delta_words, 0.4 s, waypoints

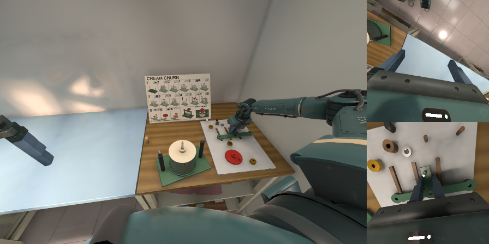R 302 526 527, -3 98 20, 99 -1 16, 23. L -323 209 108, 0 100 0, -91 0 -42, 110. Base. Camera 1410, 0 66 75, 100 0 0

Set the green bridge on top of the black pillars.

R left 3 up 35 near 1 close 23 L right 0 B500500500
